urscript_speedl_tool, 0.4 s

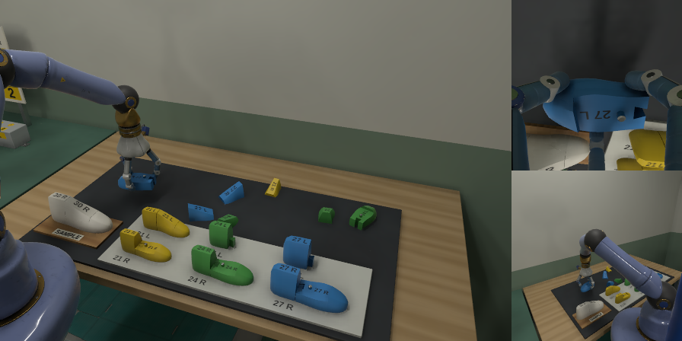R -352 652 1028, 0 100 0, 76 0 -64, 69, tips 0 -40 146, 36 21 146, -40 23 147. Base. Camera 731, 0 52 85, 100 0 0

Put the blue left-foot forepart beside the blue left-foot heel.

speedl(in_tool([0.000, 0.000, 0.000, 0.00, 0.00, 0.00]), a=5)
rq_move(158)
set_thumb([0.000, 0.000, 0.000])
set_index([0.000, 0.004, -0.001])
set_middle([0.000, 0.000, 0.000])
set_base([0.001, -0.122, 0.000])
